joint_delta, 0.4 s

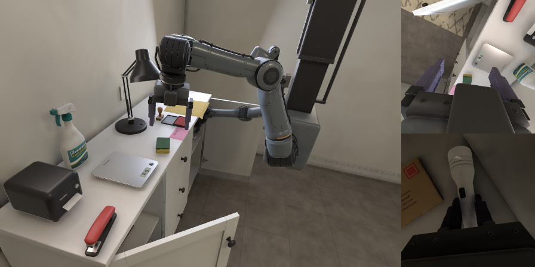R joints 46 40 -43 48 -41 -32 -101, 673 -495 460, 47 -16 -87, -32 -95 0, 29. L joints 161 4 147 66 -69 100 -173, 407 504 1110, 5 -3 -100, 95 32 4, 94. Torso joints 336. Base. Camera 157 1063 1439, 22 -83 -51, -95 -31 9

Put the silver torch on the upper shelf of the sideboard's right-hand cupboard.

R503493496484510508491523 B500500500
